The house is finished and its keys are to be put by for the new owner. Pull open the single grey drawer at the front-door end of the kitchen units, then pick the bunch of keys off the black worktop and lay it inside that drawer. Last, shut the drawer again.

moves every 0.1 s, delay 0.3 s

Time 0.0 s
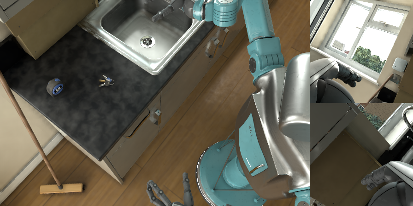C565 R498654402404514475479524595096t515488623i521606624m504606625e585667446 L510708281467521592591531526096t515512623i521394624m504394625e594757216

hold
L499505503498499502500t500494501i500506501m500506500
L498512509495498505500t500489501i500511501m500512500
L496520516492498509500t500489501i500512501m500512500
L495527522490498512500t500488500i500512500m500512500
L493532526488499514500t500488500i500511500m500512500
L493533529488500515500t500488500i500511500m500512500
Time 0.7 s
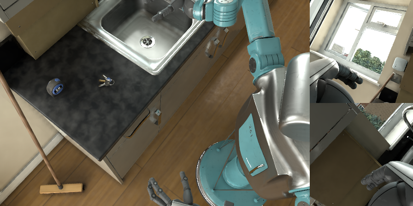C565 R498654402404514475479524595096t515488623i521606624m504606625e585667446 L509712284464524590588539525083t515502624i521405626m504404625e595759219

L492533531488502515500t500487500i500511500m500512500
L491534532488503515500t500489500i500512500m500512500
L491534533488505514500t500490500i500512500m500512500
L491534533488506513500t500491500i500506500m500505500
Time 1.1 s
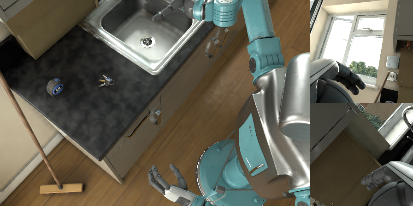C565 R498654402404514475479524595096t515488623i521606624m504606625e585667446 L506726296458530586578560517056t515489624i521418626m504418625e598762224

L490533532487507512500t500496500i500506500m500505500
L489533532487507511500t500497500i500503500m500503500
L489533531486508510500t500501500i500502500m500501500
L490532530485508509500t500492498i500506498m500503499
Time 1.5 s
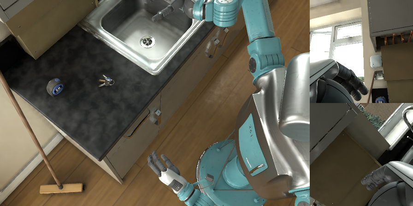C565 R498654402404514475479524595096t515488623i521606624m504606625e585667446 L503738308458536583566575502036t515479625i521428626m504428625e593761224

L489531527484507508500t500498500i500501500m500501500
L489530526483506507500t500494499i500504499m500503499
L489530523482505506500t501490498i500506499m500504499
L490529520482505505500t500501500i500498500m500500501
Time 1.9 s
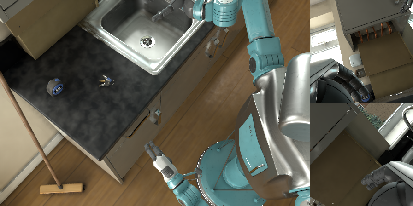C565 R498654402404514475479524595096t515488623i521606624m504606625e585667446 L499752320461546580554582479028t515475624i521433625m504431625e579755223

L491526516483504504500m500499501
L492522512484502503500
L494518509487501503500m500499500
L495513506491500502500
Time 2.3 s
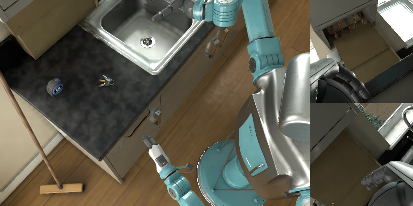C565 R498654402404514475479524595096t515488623i521606624m504606625e585667446 L494767330461563568543577453024t515472623i521434625m504432625e565748229

L497507503495500501500
L499503501
L500500500499500500500
hold
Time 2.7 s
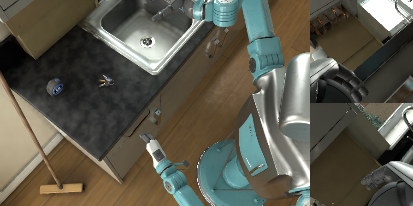C565 R498654402404514475479524595096t515488623i521606624m504606625e585667446 L492772332459570559540572443028t515475624i521432625m504431625e562746232

hold
L493503507
L485507513
L478512520
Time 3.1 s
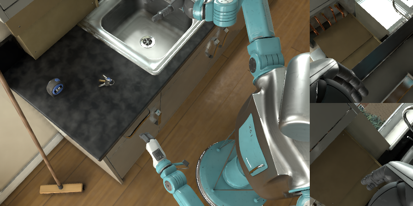C565 R498654402404514475479524595096t515488623i521606624m504606625e585667446 L492773332459571558540571442029t515475624i521432625m504431625e561746232

L475515522
L478515519
L483514514
L489513509500499499500
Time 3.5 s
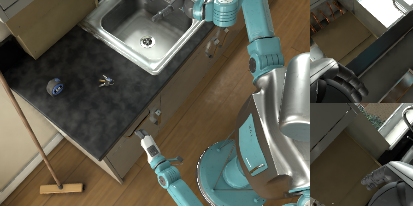C565 R498654402404514475479524595096t515488623i521606624m504606625e585667446 L484777340460571558540571442029t515475624i521431625m504431625e555744243

L492510506t500498501i500501501m500503500
L496509503t500496501i500504501m500505500
L498506502m500505500
L499503501t500494500i500507500m500505500
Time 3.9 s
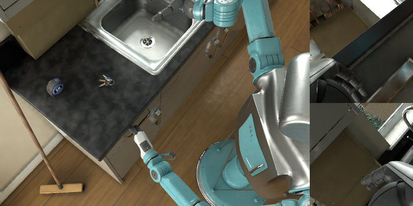C565 R498654402404514475479524595096t515488623i521606624m504606625e585667446 L478783344460571558541571442028t515475624i521431625m504432625e552742253

Lt500494500i500508500m500505500
Lt500494500i500507500m500505500
Lt500499500i500502499m500505500
Lm500505500
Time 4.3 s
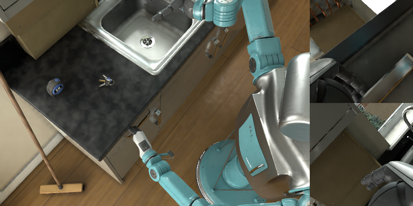C565 R498654402404514475479524595096t515488623i521606624m504606625e585667446 L478784345460571558541571442016t515469625i521438626m504438626e552742255

Rm500499500 Lm500505500
Ri498500500m500485500 Lm500506499
Ri496500500m500453485 Lt500496499i500502499m500501499
Ri495500500m501444465 Lt500493498i500504499m500500499
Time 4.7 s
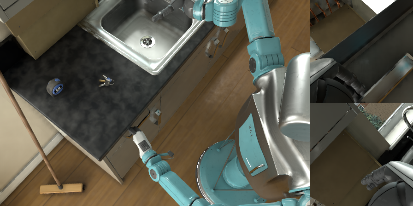C565 R498654402404514475479524595096t515488623i521606624m504606625e585667446 L478784345460571558541570442013t515469625i521438626m504444626e552742255

Ri496500500m502456453
Rm502480462
Lt500495499
Li500505499
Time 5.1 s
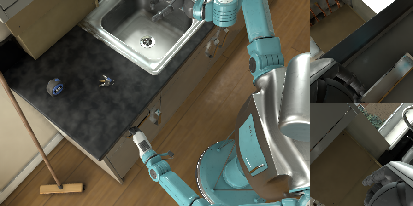C565 R498654402404514475479524595074t515488623i517605624m505549594e585667446 L478784344460571558541570442010t516467624i521438626m504446625e552742255

hold
L501500500t501484495i499511496m500504498
L502500499t502473489i499519492m500508496
L505500497t503468485i498522490m500510495
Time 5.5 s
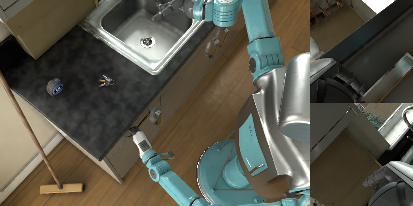C565 R498654402404514475479524595071t515488623i516605624m506543575e585667446 L478784344460571558541570442010t516467625i522439626m504446625e552742255

L510500493t502472487i499523490
L518500486t501475489
L528499478t501477490i500524490m502511494
L541500475t496476489i492523490m502508495
L547500471
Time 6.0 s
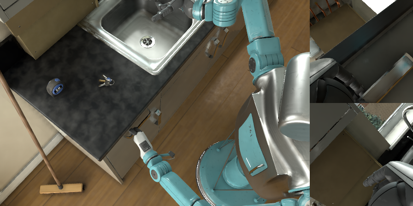C565 R498655403404514475479524595071t515488623i516605624m506543574e585667446 L479785344460571557542570442003t516460623i520438625m503446625e553743252

L551500469
L552500466
L552500466
L551500466t495477489i493524489
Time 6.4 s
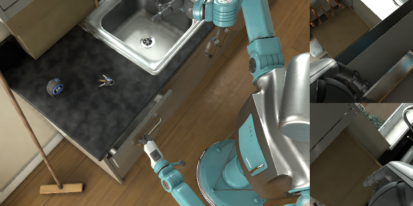C565 R498655402404514475478524595071t515488623i516605624m506543574e585667446 L494784330460572556543569442003t521461623i527438626m504448624e568752232

L547500469
L540500474i494525489
L530499481
L520499487
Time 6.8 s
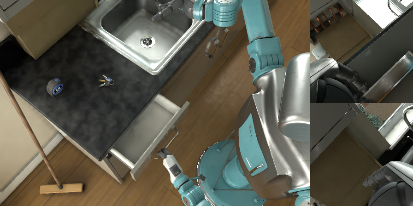C565 R498655402404514475478524595071t515488623i516605624m506543574e585667446 L511784317460572557543569442003t520461623i526438626m504448624e582754219

L512499492t498478490i502523490m500511494
L505499496
hold
Lm502512493
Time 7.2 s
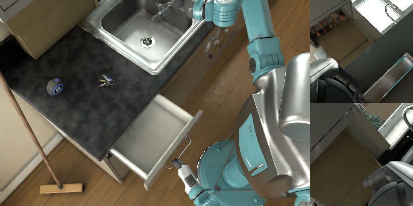C565 R498654402404514475478524595071t515488623i516605624m506543574e585667446 L524785309460572557542570442002t517461622i517440625m504447625e594752210

hold
R500501501t500502501i500493502
R497505504502496498500t500508501i500487501 Lt498478490
R494510508505492496500t500511501i500484498
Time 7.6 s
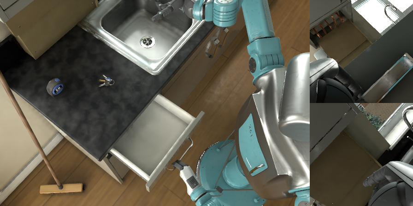C565 R498654402404514475479524595071t515488623i516605624m506543574e585667446 L525784308460572557542570442002t516461623i516440625m501448624e594751209

R489518512509489496500t500513501i500488495
R485526513511487497500t500510501i500489488 Lt497478490m504512492
R480535511513486499500i500495492
R477540508514487501500t500502497i500496492
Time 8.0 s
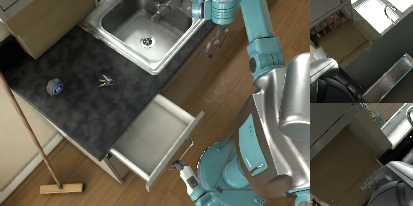C565 R496658404407519469472520594057t515495624i516590624m506543574e585676449 L525784308461572557542570442002t516461623i516440625m501448624e594751209

R474544504515488504500t500504494i499498495 Lt496478490
R473546501514489506500t500509487
R472548499514489507500t500504492
R472548496515490508500t499504492e506528498 Lt495479491i504523490
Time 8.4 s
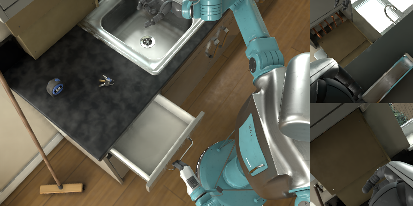C565 R489670408414527457457506590044t515503625i516582614m506543574e583693452 L525784308461572557542570442002t516461623i516440625m502448624e594751209

R473548493516490507500t499502497i500499499e502513498
R473548491516490505500t500505501i501495499m500500498e497502499
R474546491516490503500t500502496i500501500m500501500e492499499
R475544491516490502500m500500501 Lt493478490i501523490
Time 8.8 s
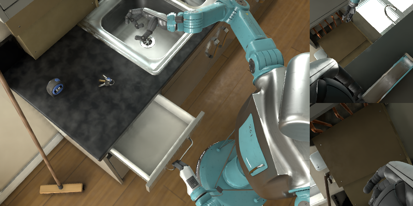C565 R478690408418529450444483581036t516511615i515580611m506543574e584710451 L525784308461572557542570442002t516461623i516440625m502448624e594751209

R477540491516490499500t500499496m500500501
R478536491516490497500i500501500 Li501521490
R481531492516491494500
R484527493516492493500 Lt491478490i498521491
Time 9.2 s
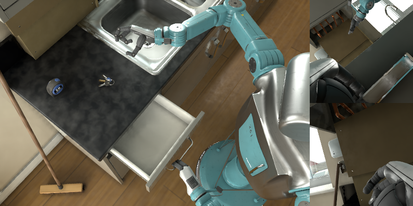C565 R467710404425538446434462565032t515514611i515579610m506544574e581712450 L525784308460572557542570442003t516461623i519440625m502448624e595751209

R486523494516493492500
R488522494516493490500
R489519494515494489500 Li496523489
R490517494515494489500
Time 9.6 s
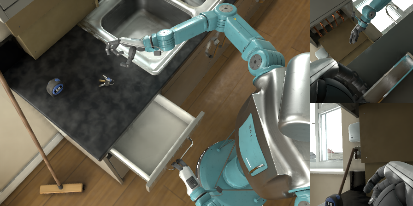C565 R459726400437558448422454543033t515513610i515580610m506544575e572715447 L524784308460572557543569442003t517461623i524439625m503448624e595752210

R491515495515494489500 Lt492479491i499524490m503513492
R491514495515494488500 Li504524490
R493513495515494487500
R494512495515494487500 Lm504514491
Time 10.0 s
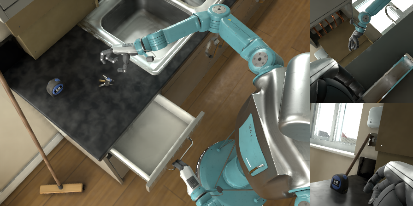C565 R455734398450574456414459529033t515513610i515580610m506544575e566713444 L525784308461572557542570442003t514461623i516440624m502447624e595752209

R494510495515495488500
R494509496515495488500
R495509496514495487500 Lm502513491
R496509496514495487500
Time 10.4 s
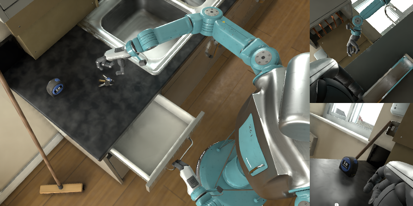C565 R453740397468590469405471513033t515513610i515580610m506544575e557712439 L525784308461572557542570442003t514462623i516440625m501448624e595752209

R497507497513495489500
R497505497511496490500
R498504498509497492500 L499500498m504514491
R498503498506498495500
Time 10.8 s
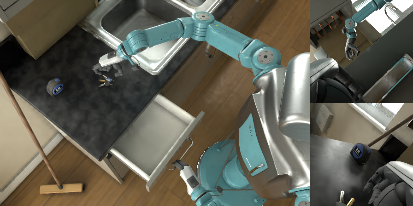C565 R451745396489599489401489501033t515513610i515580610m506544575e545711430 L525784308461572557542570442003t514462623i516440625m501448624e595752209

R499501499503499497500
R500500500501500499500
Lm501513491
hold
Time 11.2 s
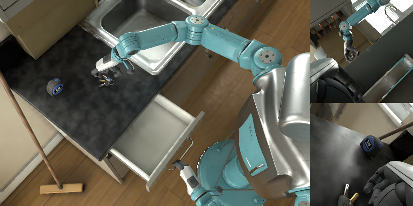C565 R451747395500600499400500496033t515513610i515580610m506544575e541710426 L525784308461572557542570442003t514462623i516440625m503447624e595752209

hold
R498511495501497500500 Lt493478490i502522490m498513492
R496521491501495500500
R496521492500496500500 L501501499501501502500
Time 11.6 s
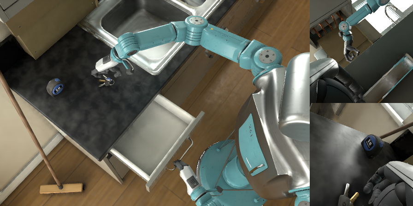C565 R451747395500600500400500496033t515513610i515580610m506544575e541710426 L525784308461572557542570442004t515462623i518441625m507446625e595751209

R498514498 Li499520491
R500508500
R500505500
hold
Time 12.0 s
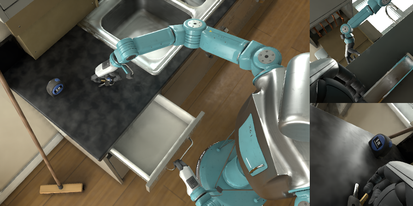C565 R449754393500600500400500491033t515513610i515580610m506544574e540713424 L525784308460572557542570442004t517462623i522440625m508446625e595751209

R501501500 L501500500
hold
Lt492479491i499522490m497514491
hold
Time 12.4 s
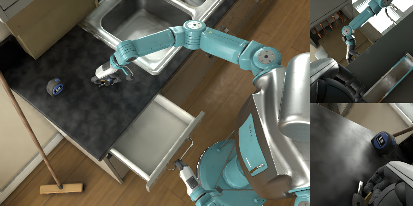C565 R449755393500600500400500491034t515513610i515580610m506544574e540713424 L525784308460572557542570442004t516462623i521440625m508446625e595751209

R500501500 Li498520491
Lt491478490i496518492
R500502500t501505497i501495497
Li498521491
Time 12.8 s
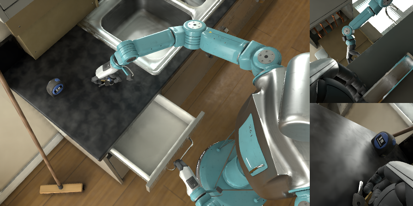C565 R450755393500600500400500491033t515513610i515580610m506544574e540713424 L524784307460572557542570442004t518462623i525440625m509447624e594751209

hold
R500500500t500503499i500496500
R500500500t501505499i501495500 Lt492478491i496519492
R500501500t501503500
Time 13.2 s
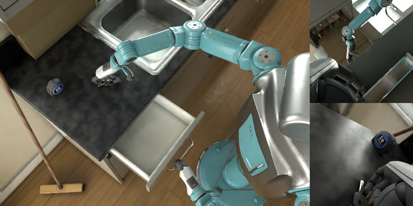C565 R450756393500600500400500491028t516516607i516577608m506544574e540713424 L525784307460572557542570442004t517462623i524439625m509446624e595751209

Rt500501500i500499499
R500502500t500504499i500496498m500500497 Li497521491m496515490
Rt500507498i501493497
R501502500t500508498m500500497
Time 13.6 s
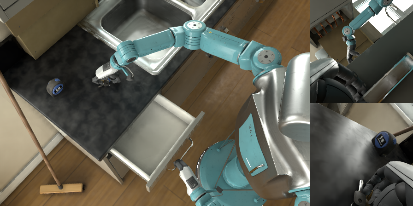C565 R449756393500600500400500491024t516519606i517574608m506544574e540713424 L525784307460572557542570442005t517462623i523439625m509447624e595751209

Ri501492498m500500497 Lt493478491i496520492
Rt501507499m500500497
R500502500m500500497 Li496521491
Rm500500497 Lt494479491i498523489
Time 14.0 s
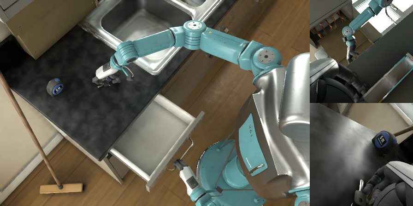C565 R450756393500600500400500491023t516520606i517573607m506544571e540714424 L525784307460572557542570442004t517462623i524439625m506447624e595751209

hold
Rm500500497
Li498521491
R500500500m500500497
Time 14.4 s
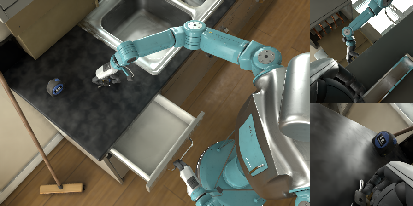C565 R450756393500600500400500491023t516520606i517573607m506544568e540714424 L525784308460572558542570442004t516462623i520439625m506447624e594751209

R501497499
R502493499 Li496520492
R505485497500499500500m500501498
R508476494500498500500
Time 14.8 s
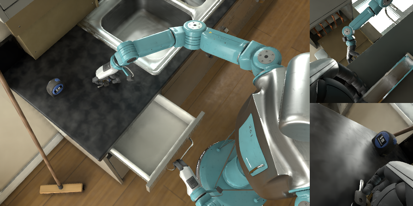C565 R450756393500600500400500491023t516520606i517573607m506544565e540714424 L525784307460572557542570442004t517462623i524439626m506447624e595751209

R515468487500494500500t500504499i501495498 Lt494479491i497522490
R523463481500489500500t500502499i501497499
R530466476500486500500m500500501
R534473472500486500500t500503500i500495499 Li497520491
